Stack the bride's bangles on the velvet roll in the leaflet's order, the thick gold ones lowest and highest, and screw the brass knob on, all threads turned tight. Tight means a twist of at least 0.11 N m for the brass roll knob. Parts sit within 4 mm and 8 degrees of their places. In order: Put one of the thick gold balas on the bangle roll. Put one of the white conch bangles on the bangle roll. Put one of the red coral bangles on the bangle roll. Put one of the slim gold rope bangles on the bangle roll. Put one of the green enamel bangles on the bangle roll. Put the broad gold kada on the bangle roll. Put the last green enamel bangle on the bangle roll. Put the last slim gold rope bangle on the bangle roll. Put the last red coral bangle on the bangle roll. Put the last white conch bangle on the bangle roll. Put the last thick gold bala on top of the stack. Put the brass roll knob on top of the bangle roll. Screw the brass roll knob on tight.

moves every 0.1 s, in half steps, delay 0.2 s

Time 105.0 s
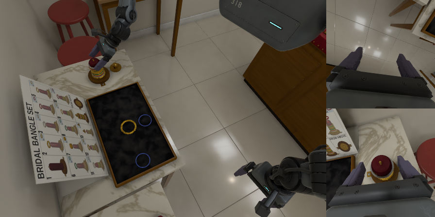C560 R425681421431566469458500591088e480573491 L579654272495600501441497580094e651564263

R563500434500492500500
R555516411498486499500e491554473
R548520405500482500500e488556466
R546520405500478500500
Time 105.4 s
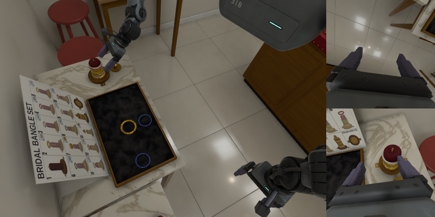C560 R439679411433566466454500589088e479579489 L579654272495600501441497580094e651564263

R548524405500476500500
R549524403500474500500
R549524403500474500500
R548522405500474500500
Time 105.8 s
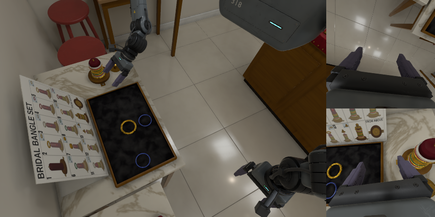C560 R449683390439566455440500580088e478591481 L579654272495600501441497580094e651564263

R550522406501474498500
R548522405501476498500
R548522405500478500500e495544441
R547522409498480499500
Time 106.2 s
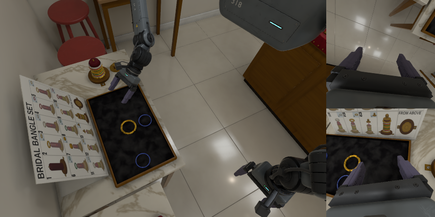C560 R460688369450566444426500567088e478602470 L579654272495600501441497580094e651564263

R543520414498482499500
R537518431501486498500
R527512451
R514506473500496500500
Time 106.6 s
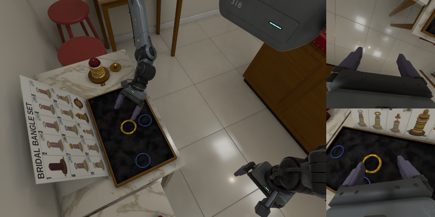C560 R470693349458566437417500555088e478611458 L579654272495600501441497580094e651564263

hold
R500500500
hold
hold
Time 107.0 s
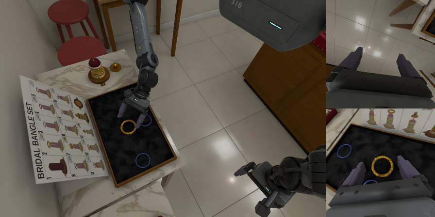C560 R472694344460566436415500553088e478612455 L579654272495600501441497580094e651564263

R496512493
R491524485
R493532481
R493538488
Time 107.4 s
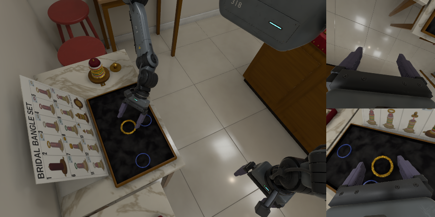C560 R472697342460566436415500553088e479614453 L579654272495600501441497580094e651565263

R497532495
R501520498
R500510500
hold
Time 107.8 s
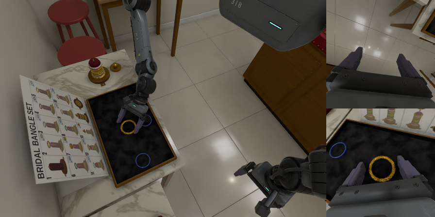C560 R471703341460566436415500553088e481617449 L579654272495600501441497580094e651564263

hold
hold
R502502501501500498482
hold
hold
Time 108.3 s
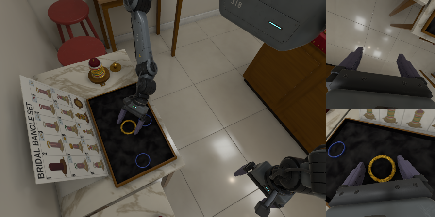C560 R471704341460566436415500553088e481617449 L578654272495600501441497580094e651564263

R499502502500500500500
hold
hold
hold
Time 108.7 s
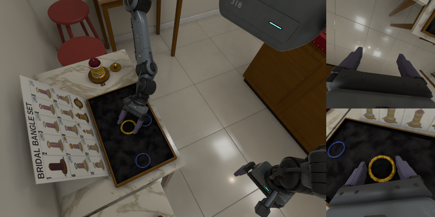C560 R470704341460566436415500553074e481617449 L579654272495600501441497580094e651565263

hold
R502496501
R502486501
R495466505
R488448513500502500500
R479440534500504500500
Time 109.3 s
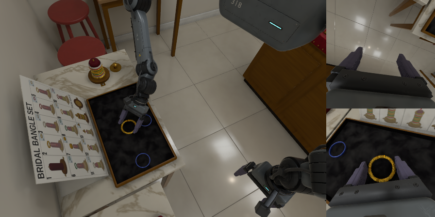C560 R471702341460566436415500553074e480615451 L579654272495600501441497580094e651565263

R464446557500508500500
R451456574500514500500
R447466581500516500500
R447470583500518500500
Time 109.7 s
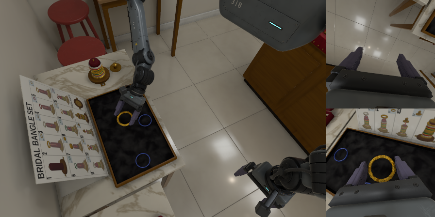C560 R465689350457566438418500557074e476606462 L579654272495600501441497580094e651564263

R446470585500520500500
R446470585500522500500
R446470585500522500500
R446470585500522500500
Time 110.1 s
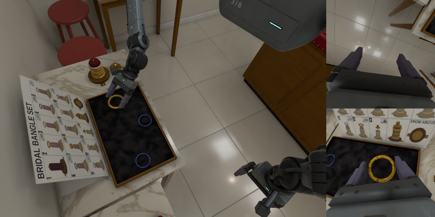C560 R453683369449566445427500568074e476595475 L579654272495600501441497580094e651564263

R446472585500522500500
R446472585500522500500
R444472585502522501500
R444474586502520501500
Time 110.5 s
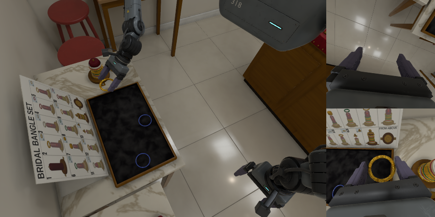C560 R440675390440566456441501581074e477582484 L579654272495600501441497580094e651565263

R446478587500518500500
R448486586500516500500
R452492578500514500500
R460496564499512502500
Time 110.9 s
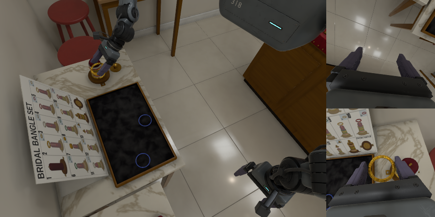C560 R429671407435566464452500588074e479571491 L579654272495600501441497580094e651564263

R471500546
R485502527502504501500
R493500511
R498500501500500500500
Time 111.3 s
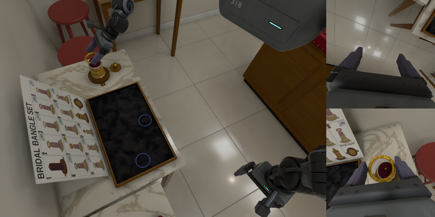C560 R422670419432566468458500591074e480566493 L579654272495600501441497580094e651564263

hold
hold
R502514499
R502528499
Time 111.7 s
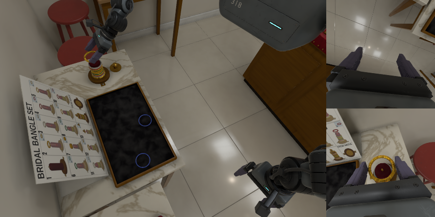C560 R421670420432566469458500591074e480566493 L579654272495600501441497580094e651564263

R502538499
R500540500
R500534500
R500524500
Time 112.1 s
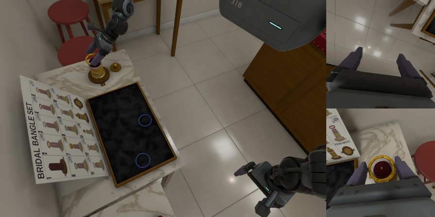C560 R421678420432566469458500591074e479572491 L579654272495600501441497580094e651565263

R500510500
R500502500
hold
hold
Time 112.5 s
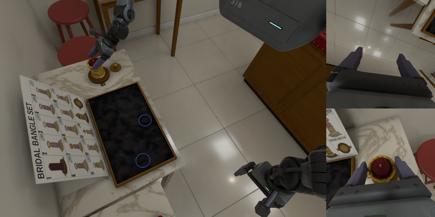C560 R421681420432566469458500591074e479575490 L579654272495600501441497580094e651564263

R500500500500500500511
hold
hold
hold
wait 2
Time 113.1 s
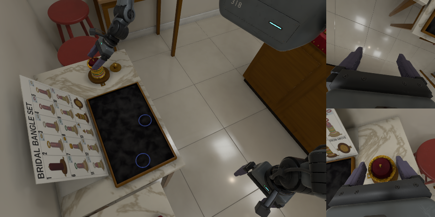C560 R421681420432566469458500591085e479575490 L579654272495600501441497580094e651565263

R505492503
R512480509
R521476516502504492500
R533482523503510480500
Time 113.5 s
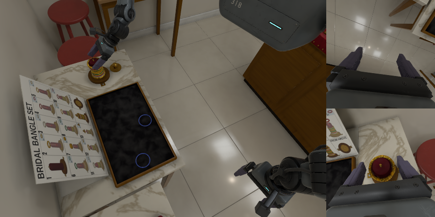C560 R423679421432566469458500591085e480573491 L579654272495600501441497580094e651564263

R536490526505514472500
R535496526506516469500
R533498523507516467500
R531500523507516467500
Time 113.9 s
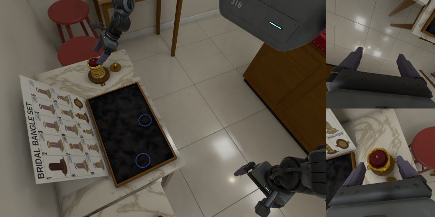C560 R430676426442579477467504595085e481564493 L579654272495600501441497580094e651565263

R529502524507516467500
R527504522507516467500
R527508522509516467500
R528514520509516467500
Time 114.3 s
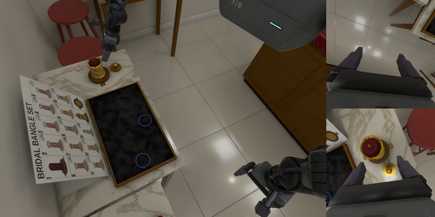C560 R437677431461591487480505598085e481561494 L579654272495600501441497580094e651564263

R524522517507516467500
R521530516507516467500
R517536513506516469500
R513544507506514470500
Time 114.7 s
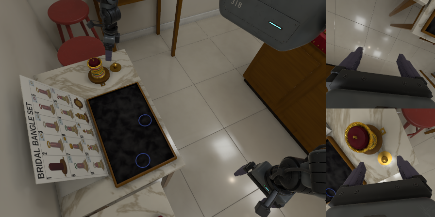C560 R442681435484599496493503600085e479566491 L579654272495600501441497580094e651565263

R507546506506510477500e482542468
R504542501
R500530500501502498500
hold
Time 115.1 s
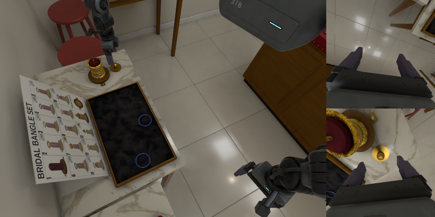C560 R444691436500600500501500600085e475575485 L578654272495600501441497580094e651564263

hold
hold
R500500500
R500504500500500500460
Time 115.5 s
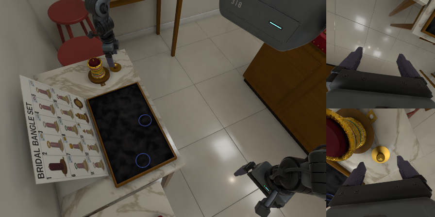C560 R444692436500600500502500600085e475576484 L579654272495600501441497580094e651564263

R500518500500500500460
R502532499500500500460
R502544499
R501550498
R500540500
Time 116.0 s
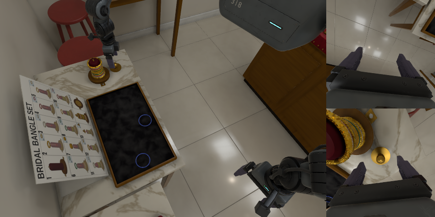C560 R444697436500600500502500600085e475580482 L579654272495600501441497580094e651564263

R500526500
R500514500500500500463
hold
R500500500
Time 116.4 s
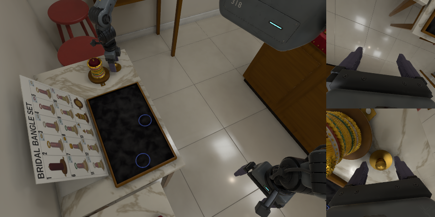C560 R444705436500600500502500600057e474584480 L579654272495600501441497580094e651564263

hold
hold
hold
hold
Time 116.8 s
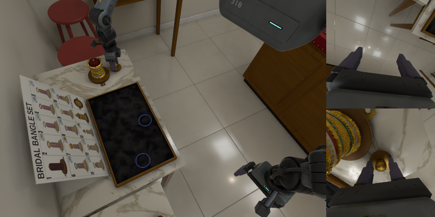C560 R444705436500600500502500600042e474584480 L579654272495600501441497580094e651564263

R500500500500500500479
hold
hold
hold
R500490500500500500492
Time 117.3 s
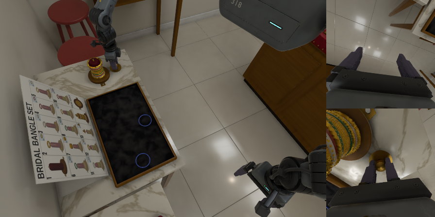C560 R444705436500600500502500600027e474584480 L579654272495600501441497580094e651564263

R500472500
R498444499
R498416499
R496400499
R495394497
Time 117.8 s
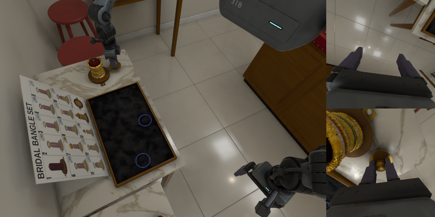C560 R444697436500600500502500600027e475577484 L579654272495600501441497580094e651564263

R479404484
R453424465
R433452447
R423478440
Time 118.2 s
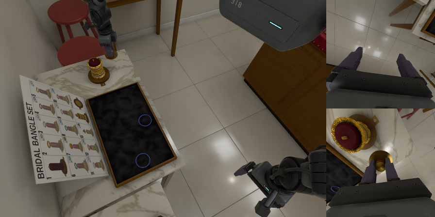C560 R441675434500600500502500600027e475570486 L579655273495600501441497580094e651564263

R433496449
R452504464
R472506480
hold
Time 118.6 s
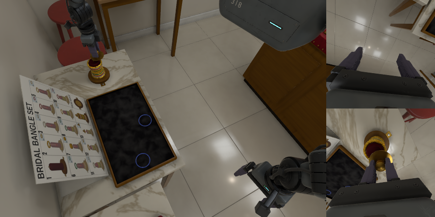C560 R426671422501600500502500600027e469578474 L579654272495600501441497580094e651564263

hold
R500498500
hold
R500502500
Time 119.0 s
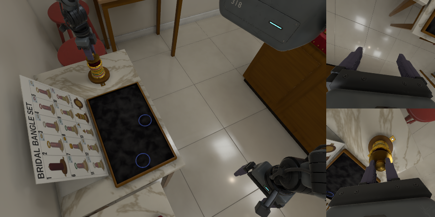C560 R424672421500600500502500600027e469579473 L579654272495600501441497580094e651564263

R500506500
R500510500
R500510500
R500510500
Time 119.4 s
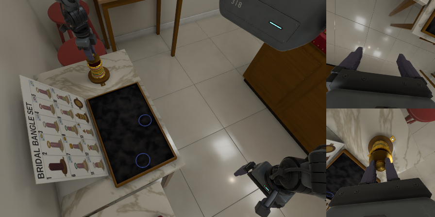C560 R424673421500600500502500600027e469579472 L579654272495600501441497580094e651564263

R500510500
R500508500
R500506500
R500504500
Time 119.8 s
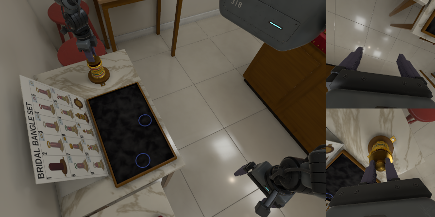C560 R424675421500600500502500600027e469580472 L579654272495600501441497580094e651564263

hold
hold
R500502500500528500500
R500502500500560500500e500500500
R500502500502582501500
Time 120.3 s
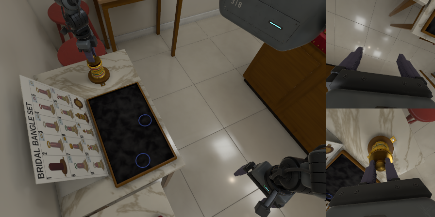C560 R424676421500600500517500599027e469581472 L579654272495600501441497580094e651564263

R501502498502594501500
R501502498500598500500
R501502498500600500500
R501502498500600500500
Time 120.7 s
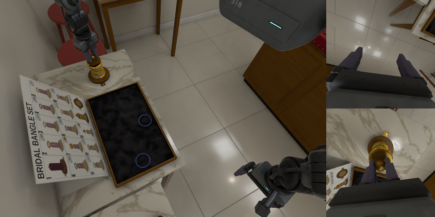C560 R424676421500600500570500572027e469581472 L579655272495600501441497580094e651564263

R501502498500600500500
R501502498500598500500
R501502498500598500500
R501502498500600500500e499502498
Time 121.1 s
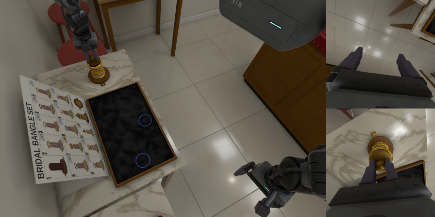C560 R424676421500600500600500505027e469583472 L579654272495600501441497580094e651564263

R501502498500600500500
R501502498500598500500
R501504498500598500500
R501504498500600500500
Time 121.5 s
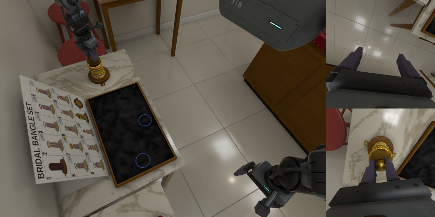C560 R424676421500600500576500435027e470584472 L579655272495600501441497580094e651564263

R501504498500600500500
R500504500500598500500e497498497
R500504500500596500500
R500504500500588500500
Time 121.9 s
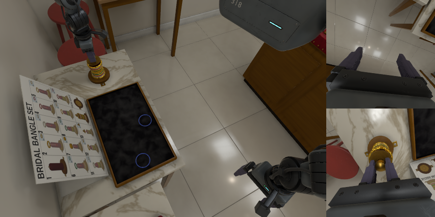C560 R424676421500600500512500401027e470585472 L579654272495600501441497580094e651564263

R500504500500572500500
R500504500500540500500
R500502500500514500500
hold
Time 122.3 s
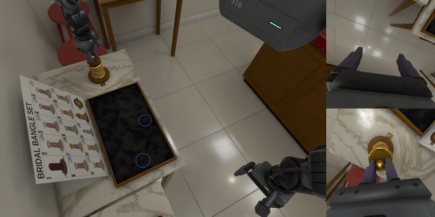C560 R424676421500600500461500408027e470585472 L579654272495600501441497580094e651564263

hold
R500504500500498500510
R498504499500494500500
R498504499500468500500
R498504499500438500500
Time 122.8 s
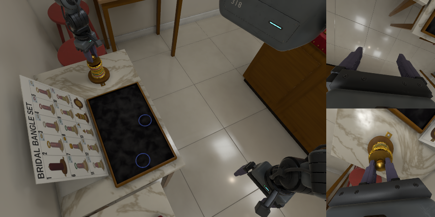C560 R424676421500600500461500408027e470585472 L579654272495600501441497580094e651564263

R498502499500416500500
R500500500500402500500
R500500500500396500500
R501500502500396500500
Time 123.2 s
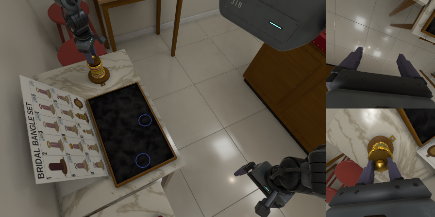C560 R423676421500600500509500400037e470585472 L579654272495600501441497580094e651564263

R499498502500396500500e494486498
R499500502500396500500
R499500498500396500500
R500500500500394500500
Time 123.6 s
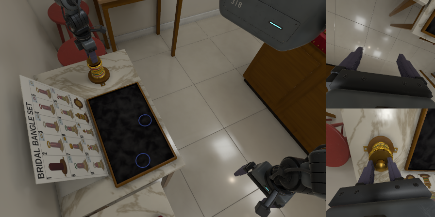C560 R423676421500600500577500437037e469582472 L579654272495600501441497580094e651564263

R500500500500394500500
R500500500500396500500
R501500498500396500500
R500500500500396500500
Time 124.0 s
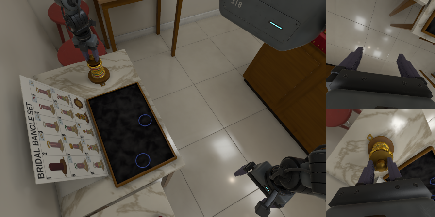C560 R423676421500600500599500511037e469581472 L579654272495600501441497580094e651564263

R500500500500396500500
R500500500500396500500
R500500500500396500500
R500500500500396500500
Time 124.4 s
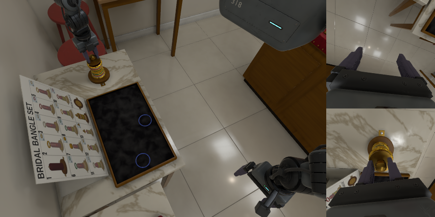C560 R423676421500600500562500578037e468580471 L579654272495600501441497580094e651564263

R499500502500394500500
R500500500498396499500
R500500500498396499500e496488499
R500500500500396500500
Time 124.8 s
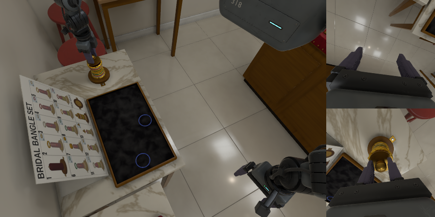C560 R423676421500600500488500599037e468579471 L579654272495600501441497580094e651564263

R500500500500394500500
R502500501500394500500
R500498500500396500500
R500500500500398500500
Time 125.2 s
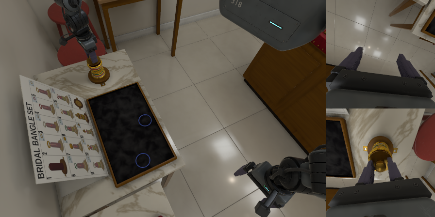C560 R423676421500600500421500561037e467577471 L579654272495600501441497580094e651564263

R499500498500408500500
R500500500500426500500
R500500500500458500500
R500500500500486500500
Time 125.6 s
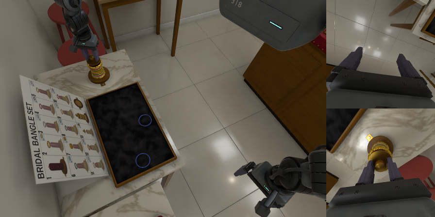C560 R423676421500600500401500488037e467576471 L579654272495600501441497580094e651564263

hold
hold
R500500500500500500483
hold
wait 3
